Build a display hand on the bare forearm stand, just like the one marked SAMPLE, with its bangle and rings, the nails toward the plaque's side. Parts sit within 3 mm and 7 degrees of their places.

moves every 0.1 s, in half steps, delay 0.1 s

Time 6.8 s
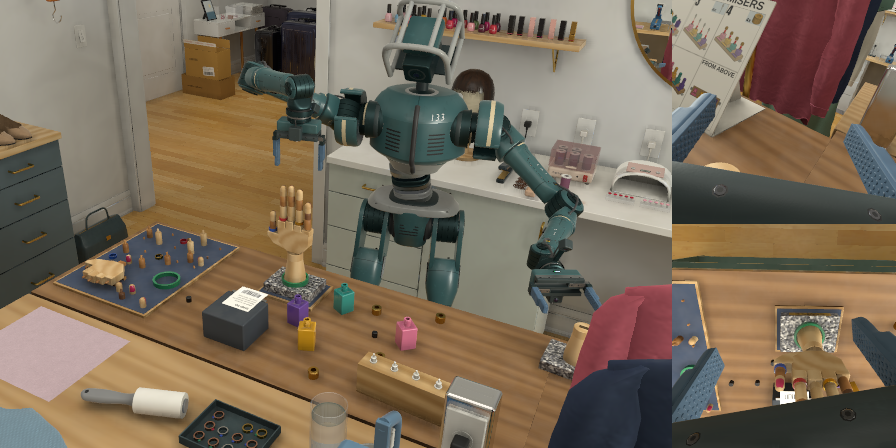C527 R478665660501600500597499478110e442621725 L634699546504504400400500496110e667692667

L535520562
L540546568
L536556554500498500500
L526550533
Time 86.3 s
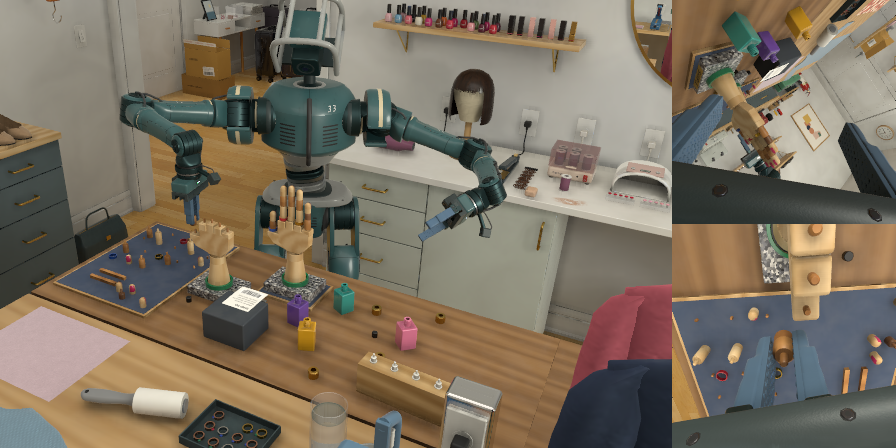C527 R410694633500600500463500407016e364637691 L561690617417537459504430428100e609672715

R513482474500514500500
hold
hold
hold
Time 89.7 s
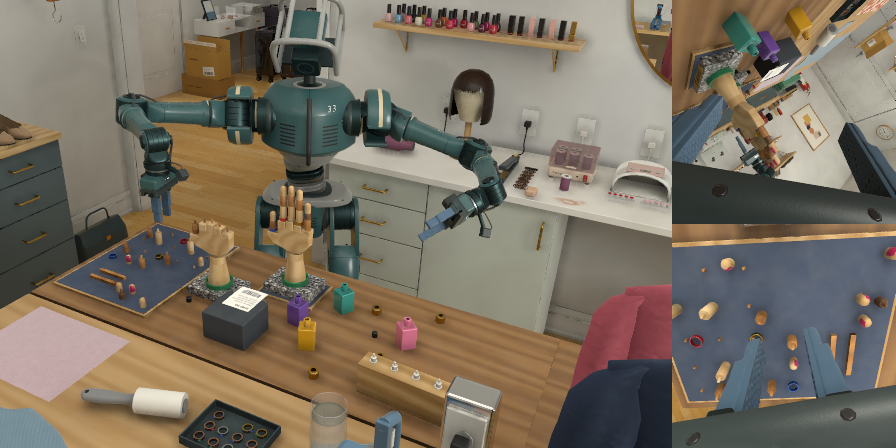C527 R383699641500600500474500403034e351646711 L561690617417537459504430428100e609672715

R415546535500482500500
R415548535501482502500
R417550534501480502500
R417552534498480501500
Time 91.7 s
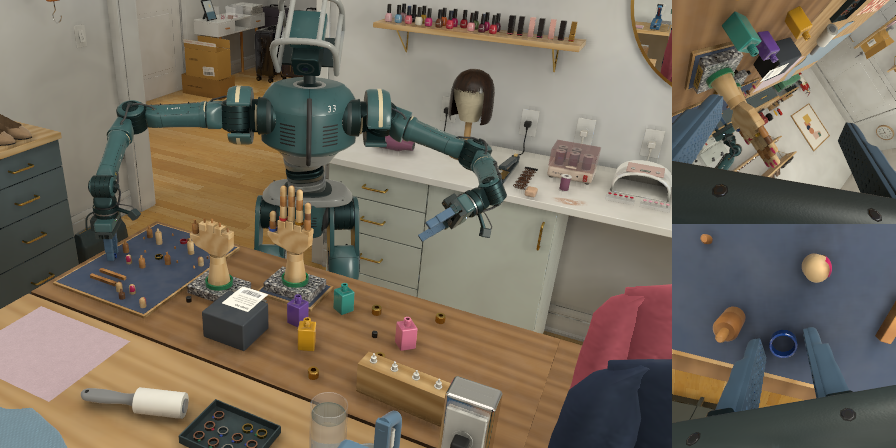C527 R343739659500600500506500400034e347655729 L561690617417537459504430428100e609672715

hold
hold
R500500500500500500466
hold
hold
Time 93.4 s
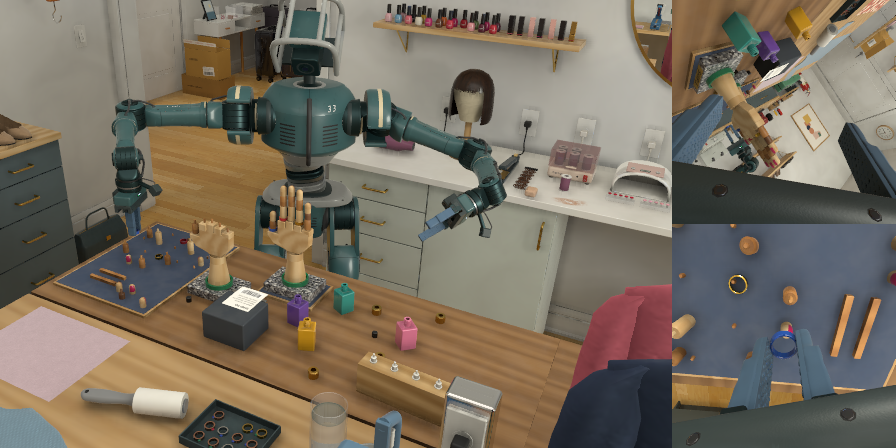C527 R369710648500600499484499401021e349650718 L560690617417537459504430428100e609672715

R583446466502518499500
R583446466500518500500
R585448465500518500500
R586450464500518500500e535462438
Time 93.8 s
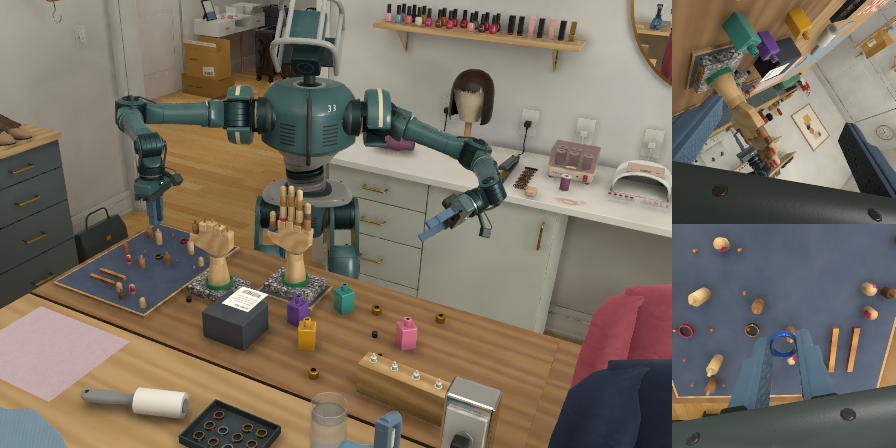C527 R385700641500600500472500404021e353645708 L560690617417537459504430428100e609672715

R586452464500518500500e541460439
R585456465499518498500e546464440
R573472469500514497500
R557488475500510500500
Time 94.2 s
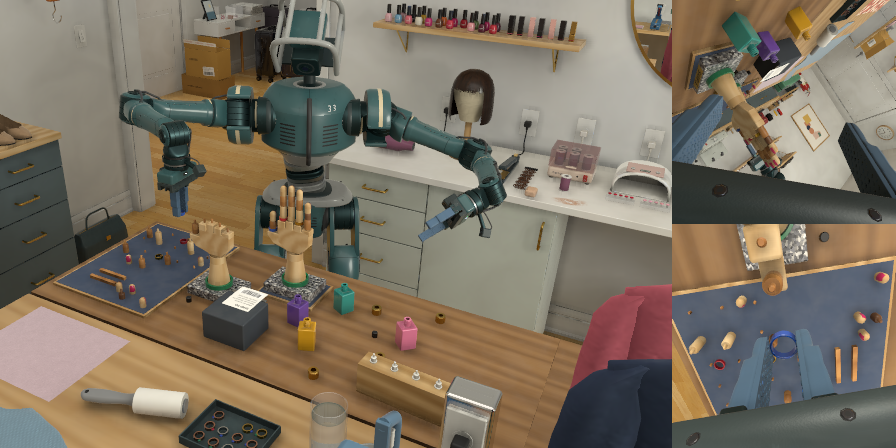C527 R405688632500600500458500409021e364636692 L561690617417537459504430428100e609672715

R533496486500506500500
hold
hold
hold
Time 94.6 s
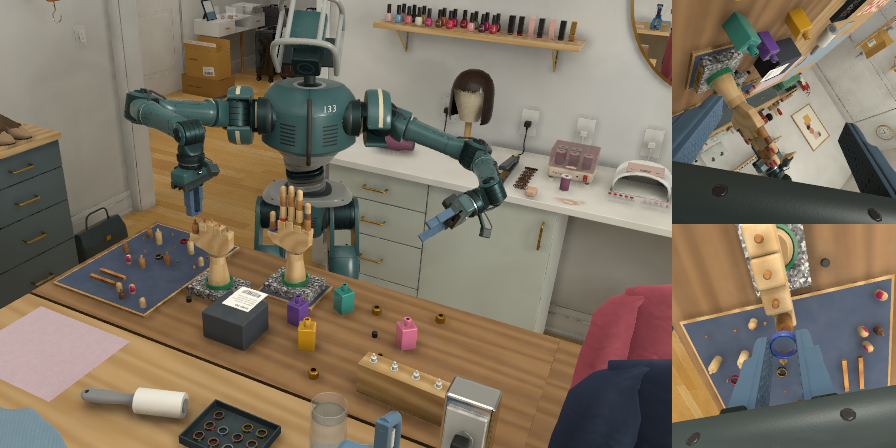C527 R411687629500600500455500411021e366635689 L561690617417537459504430428100e609672715

hold
hold
R500512500
R499526498
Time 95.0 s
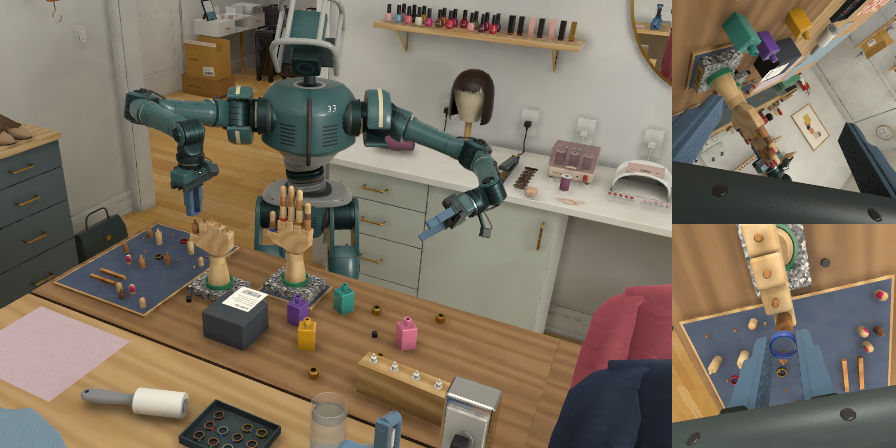C527 R411688629500600500455500411021e366635689 L561690617417537459504430428100e609672715

R499532498
R500534500
R501538502
R500538500
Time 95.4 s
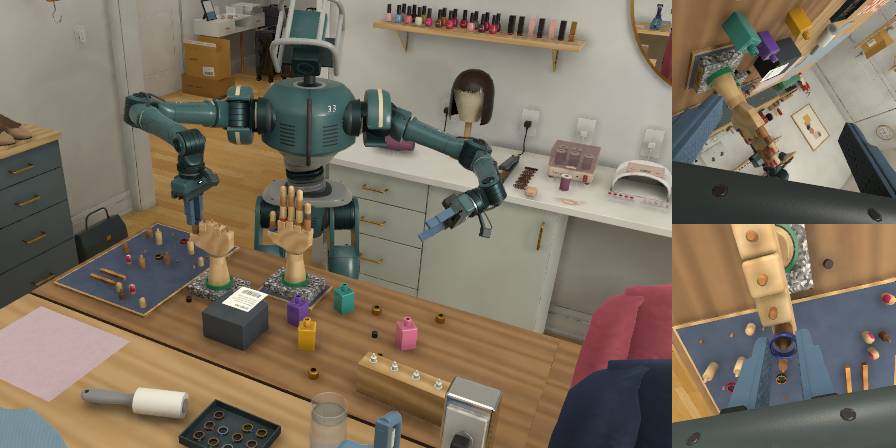C527 R411696629500600500455500411021e366638688 L561690617417537459504430428100e609672715

R499534498
R500526500
R500514500
hold
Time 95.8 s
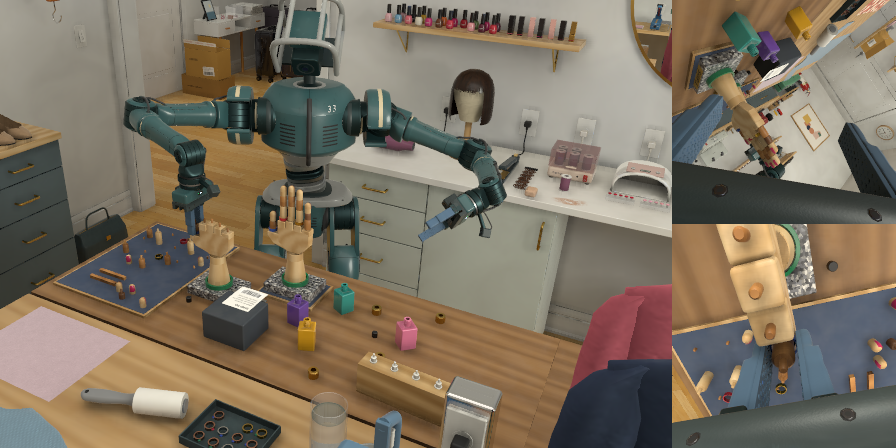C527 R411701629500600500455500411021e366640688 L560690617417537459504430428100e609672715

hold
R500500500500500500514
hold
hold
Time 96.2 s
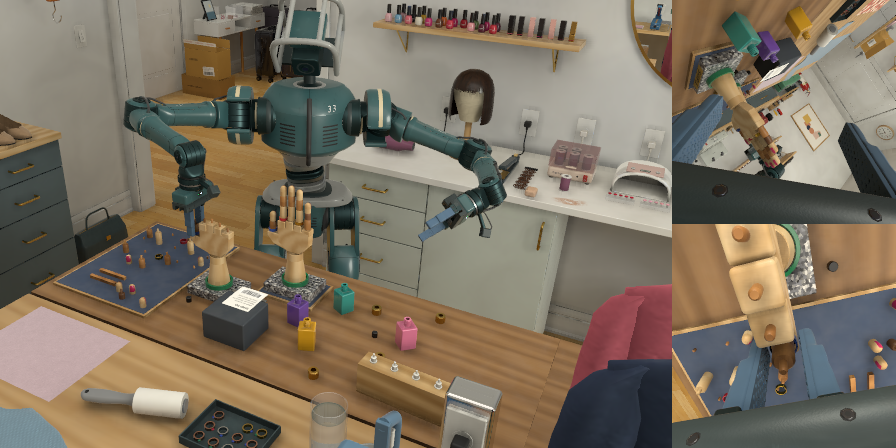C527 R411702629500600500455500411031e366640688 L561690617417537459504430428100e609672715

R500500500
R500486500
R500458500
R490442490497502497500e498476510
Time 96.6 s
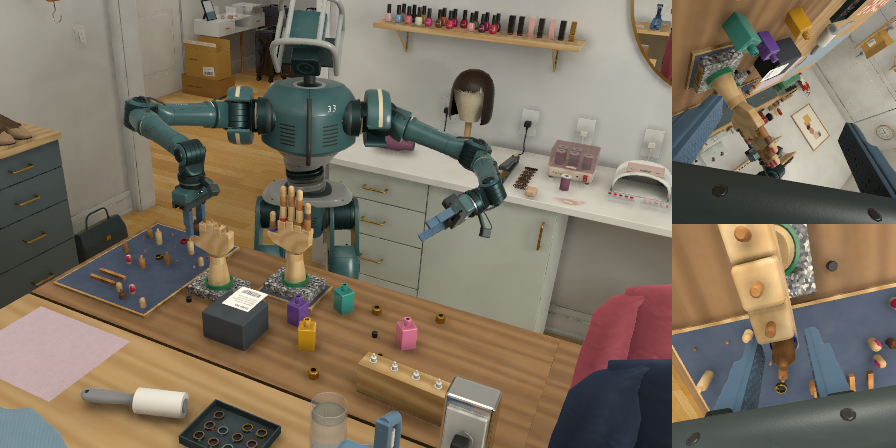C527 R411698629500600500455500411035e366639688 L560690617417537459504430428100e609672715

R469448474495504494500
R448478457494506489500
R433518446493506488500
R428546440492506486500
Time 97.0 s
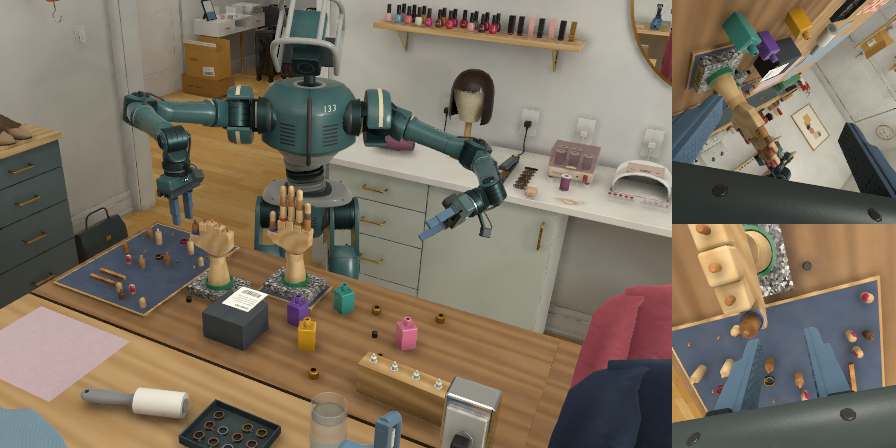C527 R403692622506600496452499412035e364638690 L561690618417537459504430428100e609672715

R431558440490508485500
R436566443490508485500
R438572445489508486500
R445576447489508486500
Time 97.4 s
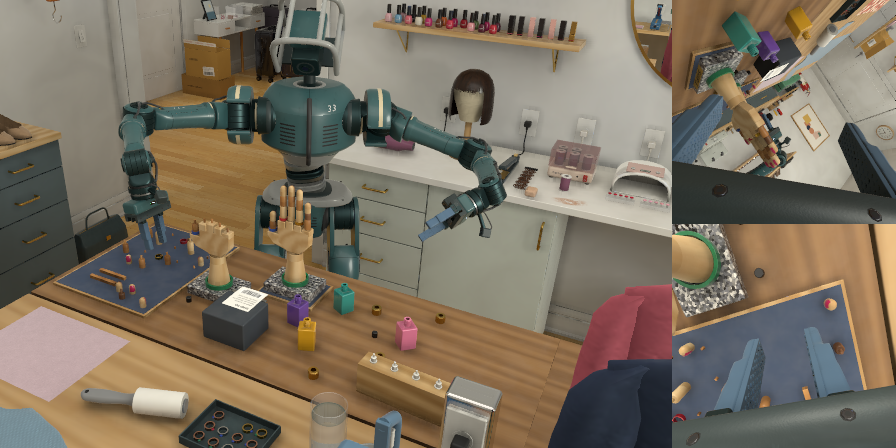C527 R388705610516598489447499415035e363645690 L561690617417537459504430428100e609672715

R451582449490506485500
R463582458492506486500
R479574471494506489500
R492552483495504494500
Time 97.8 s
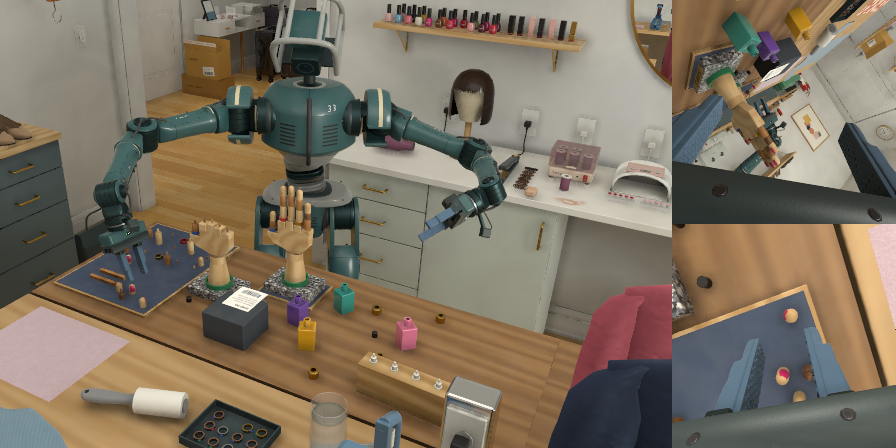C527 R377723600526595481442500418035e368656684 L560690617417538459504430428100e609672715

R499524493
hold
hold
hold
R509522495499500498493
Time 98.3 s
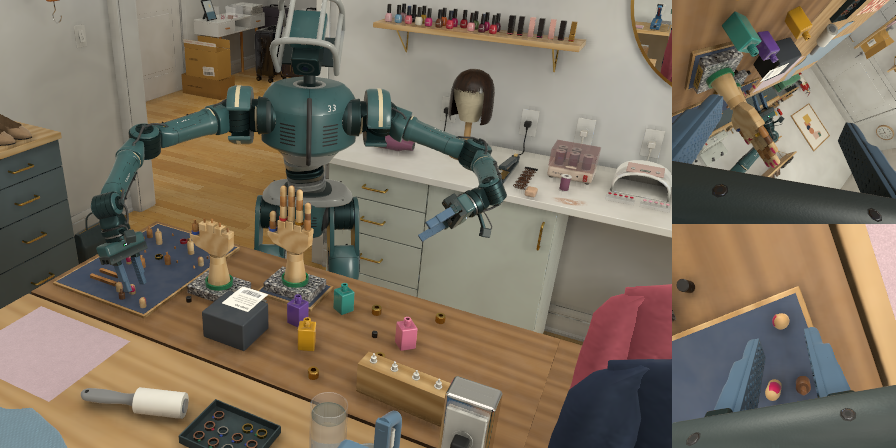C527 R377726599527594480442499419035e368658683 L561690617417537459504430428100e609672715

R517542492
R517548492
R512540493
R511530494500500500500
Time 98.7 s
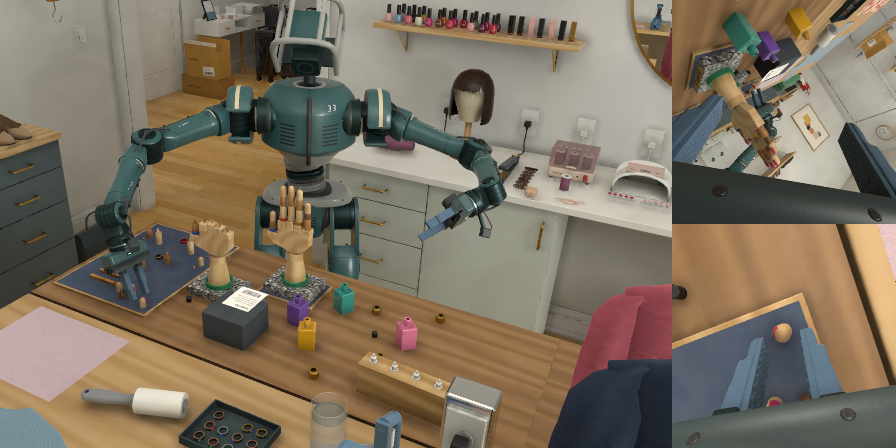C527 R380735598527594479442499419028e372663681 L561690617417537459504430428100e609672715

R507520497
R503510497
hold
hold
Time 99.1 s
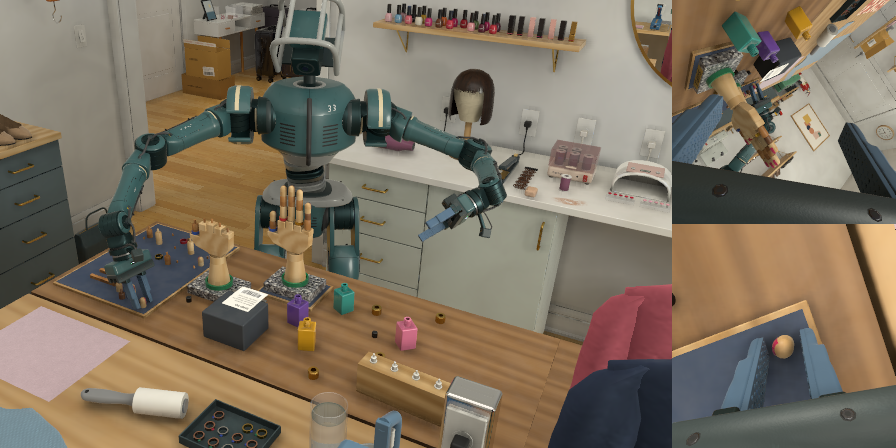C527 R381738597528594480442499418028e373664680 L561690617417537459504430428100e609672715

hold
R500500500500500500472
hold
hold
hold
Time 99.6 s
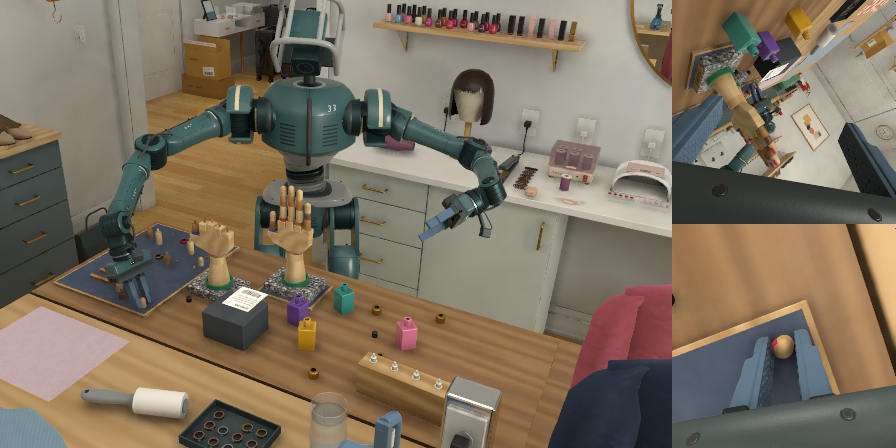C527 R381738597528594480442499418015e373664680 L561690617417537459504430428100e609672715

hold
hold
R501486502500498500500
R503462503500496500500
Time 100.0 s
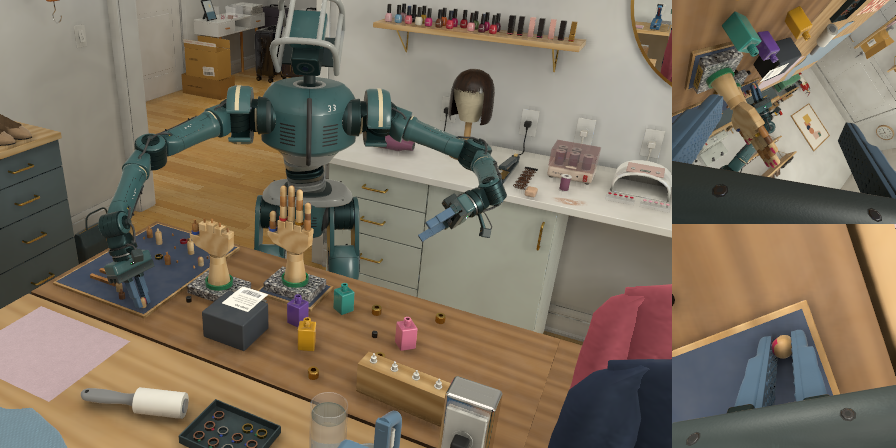C527 R381737597528594480443499418014e373664680 L560690617417537459504430428100e609672715

R510438512501490502500e482460509
R523420525501482502500
R534412539501478502500
R540412547500476500500
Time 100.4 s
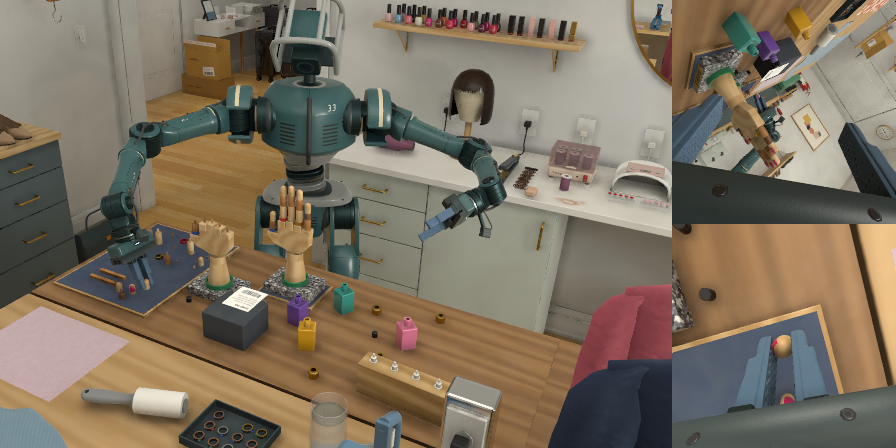C527 R386721602529594483452499412014e367655685 L561690617417537459504430428100e609671715

R543414550502476499500
R546416550502476499500
R550418552502476499500
R550420555502474499500
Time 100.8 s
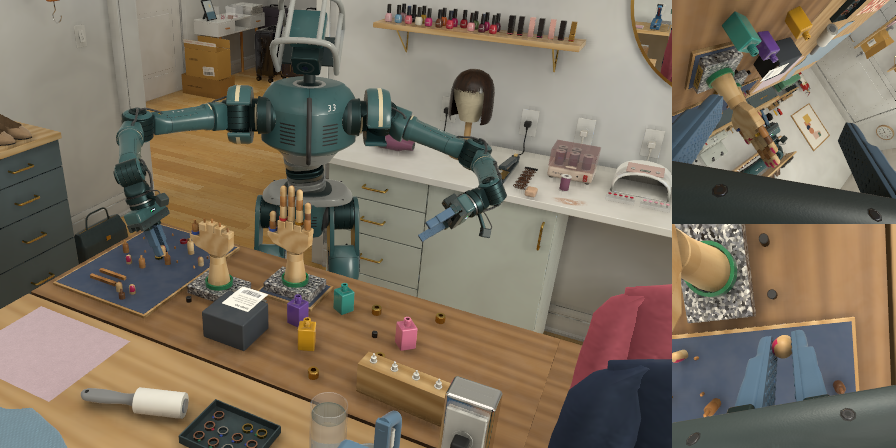C527 R396703613532594488468499405014e361648692 L561690617417537459504430428100e609671715

R551422557502474499500
R554424557502476499500e493474516
R550438555502478499500e494476515
R543458547502480499500
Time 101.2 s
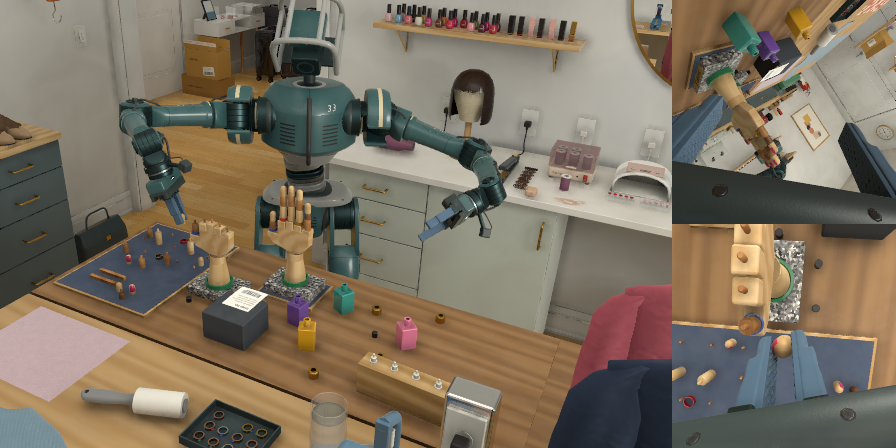C527 R406688623533594494484499401014e360644695 L560690617417537459504430428100e609672715

R529478533500486497500
R513492513
hold
R500500500
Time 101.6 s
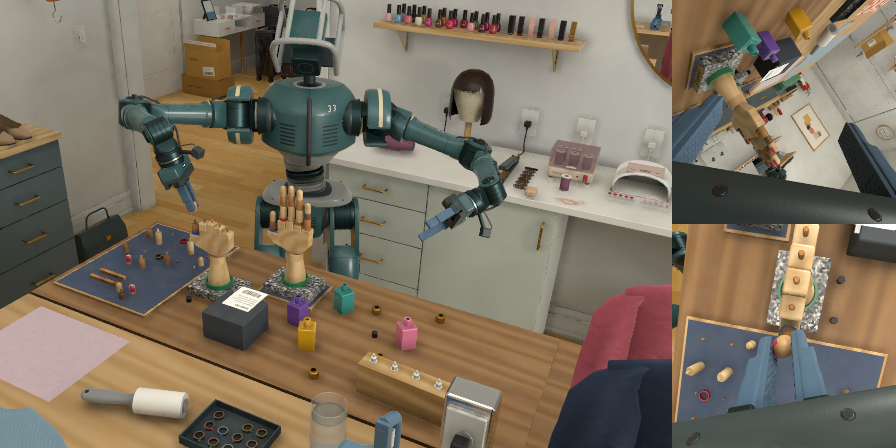C527 R411684629535594496492499400014e359642697 L560690617417537459504430428100e609672715

hold
R500506500
R500516500
R500524500
R500526500
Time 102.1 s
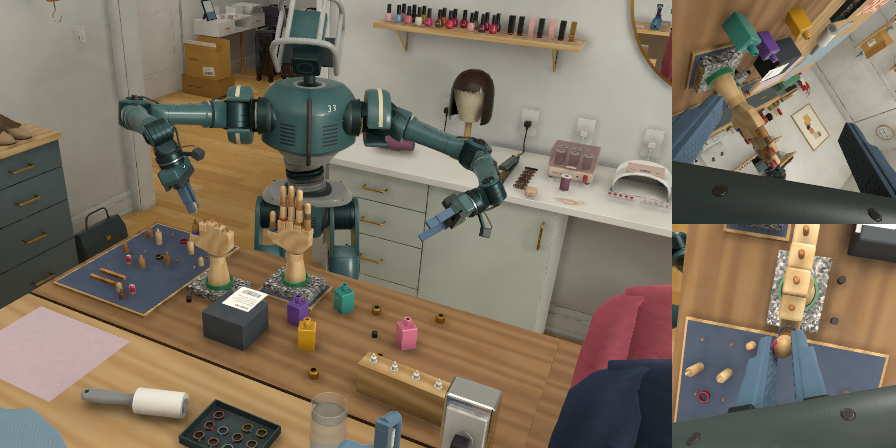C527 R411687629535594497492500400014e359643697 L561690617417537459504430428100e609672715

R500524500
R500522500
R502520499
R502518499
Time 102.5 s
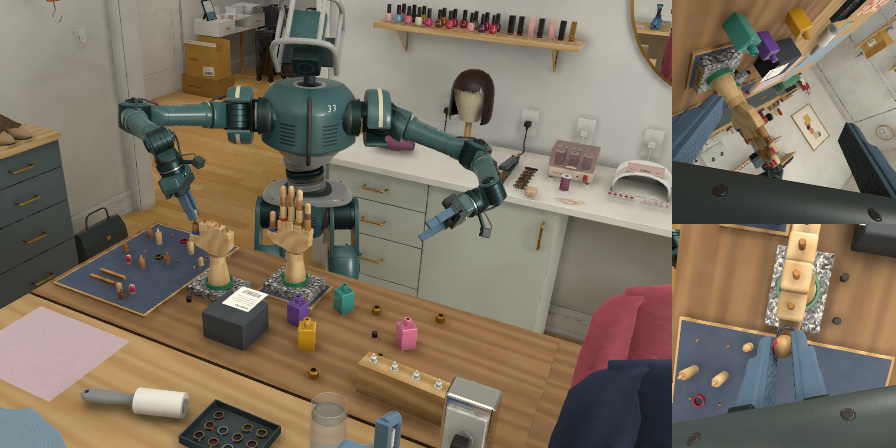C527 R411691629535594497492499400014e358644697 L561690617417537459504430428100e609672715

R500512500
hold
R500502500
hold
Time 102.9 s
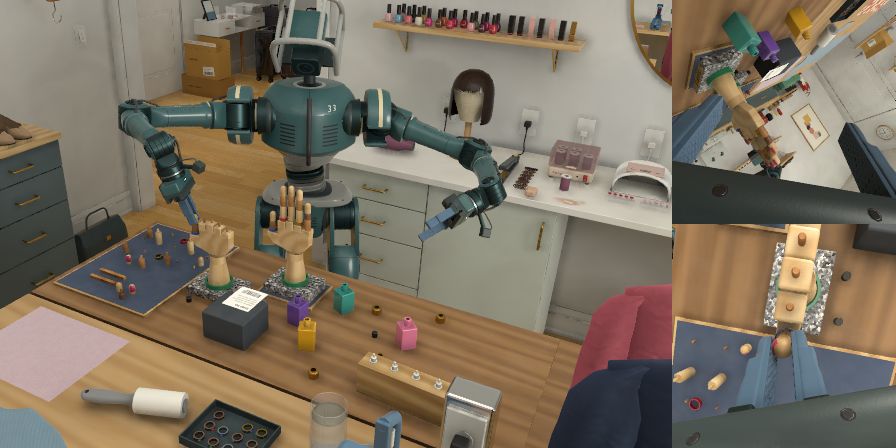C527 R411694629535594497492499400014e358645697 L561690617417537459504430428100e609672715

hold
R500500500500500500516
hold
hold
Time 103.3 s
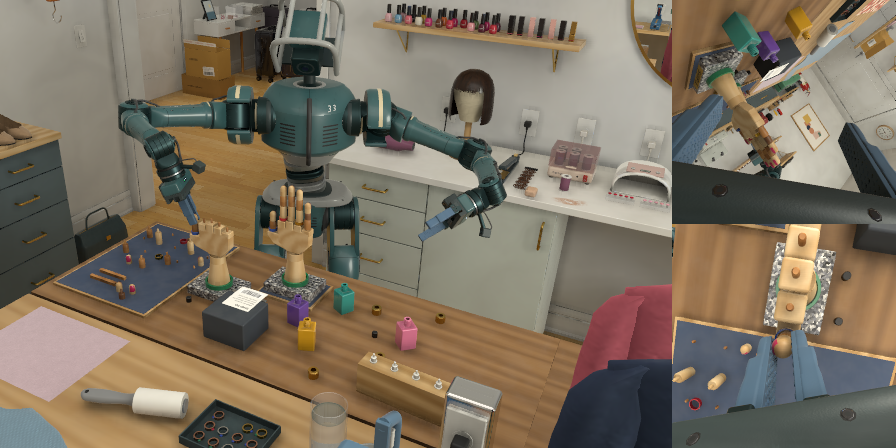C527 R411694629535594497492499400016e358645697 L561690617417537459504430428100e609672715

hold
hold
hold
R500488500
R500464500
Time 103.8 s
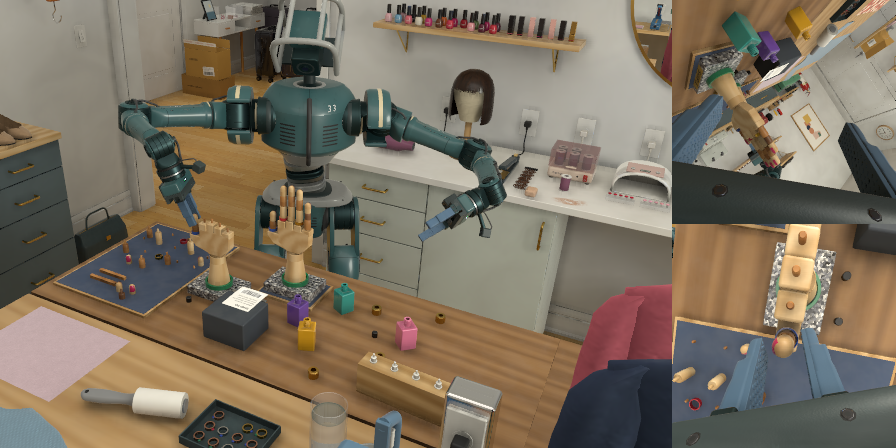C527 R411694629535594497492500400030e358645697 L561690617417537459504430428100e609672715

R495458517501504504500
R485476548504510512500
R474504573507514515500
R469532579507516515500
